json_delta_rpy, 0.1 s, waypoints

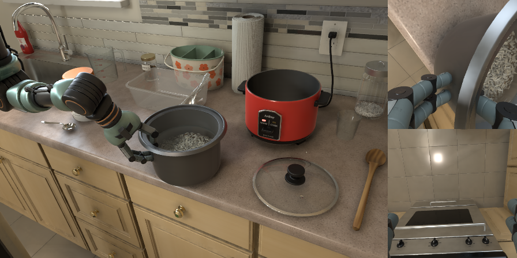R 656 -238 289, 0 0 -100, 0 100 0, 126, tips 0 -75 146, 12 74 147, -12 74 147. L 369 340 92, 25 39 -88, 48 74 47, 3, tips 0 12 146, 12 -8 147, -12 -8 147. Camera 816 -122 580, -45 69 -56, 87 49 -9

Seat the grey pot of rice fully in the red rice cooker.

{"right": {"position": {"x": 0.9, "y": 0.0, "z": 0.1}}, "left": {"position": {"x": 0.4, "y": 0.6, "z": -0.3}, "rotation": {"roll": 0.2, "pitch": -0.1, "yaw": 0.3}, "grip": 0.01, "thumb": {"thumb_x": 0.0, "thumb_y": -34.3, "thumb_z": -22.2}, "index": {"index_x": 0.0, "index_y": 25.6, "index_z": -14.9}, "middle": {"middle_x": 0.0, "middle_y": 24.5, "middle_z": -14.4}}}
